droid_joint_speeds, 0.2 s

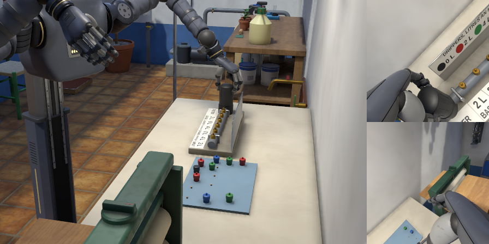R joints 69 62 -31 124 -115 91 -74, 528 -251 449, 43 61 -67, 76 -65 -11, 96, tips 15 -12 123, 21 106 124, 4 106 125, -13 107 122, -28 104 102. L joints 31 106 -61 116 56 -28 53, 402 517 131, -1 0 -100, -97 -23 1, 51, tips 15 -11 125, 24 -77 126, 6 -77 125, -10 -41 57, -21 -41 52. Torso joints 784. Base. Camera 1359 -1049 696, -56 74 -36, 80 61 1

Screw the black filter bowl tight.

[0.00, 0.00, 0.00, 0.00, 0.00, 0.00, 0.00, 0.00, 0.000, 0.000, 0.000, 0.000, 0.000, 0.000, 0.000, 0.000, 0.000, 0.000, 0.000, 0.000, 0.000, 0.000, 0.000, -0.61, 0.13, 0.37, -0.28, 1.61, 0.73, -2.13, 0.63, 0.000, 0.000, 0.000, 0.000, 0.000, 0.000, 0.000, 0.000, 0.000, 0.000, 0.000, 0.000, 0.000, 0.000, 0.000, 0.000, 0.000, 0.000, 0.00]
